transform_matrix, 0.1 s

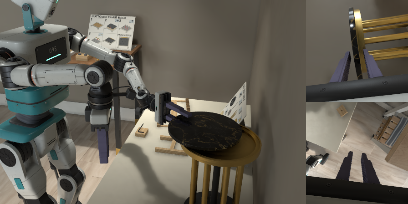R 614 -404 367, 1 -2 -100, 41 -91 2, 24. L 769 -55 346, 88 -48 0, 0 0 -100, 36. Base. Camera 1054 -1123 930, -33 84 -42, 93 37 0
right matrix: 0.912 0.410 0.005 0.614 0.410 -0.912 -0.017 -0.404 -0.002 0.018 -1.000 0.367; gripper: 0.024
left matrix: -0.480 -0.003 0.877 0.769 -0.877 -0.003 -0.480 -0.055 0.004 -1.000 -0.001 0.346; gripper: 0.036
base: 0.000 0.000 0.000

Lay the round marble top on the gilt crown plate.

left matrix: -0.480 -0.003 0.877 0.755 -0.877 -0.003 -0.480 -0.047 0.004 -1.000 -0.001 0.345
